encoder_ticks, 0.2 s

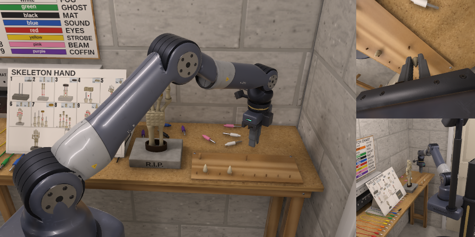R joints 35 64 43 0 73 -105, 576 -358 82, 0 0 -100, 94 -34 0, 14. Torso joints 508. Base. Camera -329 -404 674, 82 28 -50, 31 -95 -1
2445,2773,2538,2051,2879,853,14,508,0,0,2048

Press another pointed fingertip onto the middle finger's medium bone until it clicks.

2426,2700,2584,2051,2907,873,0,508,0,0,2048
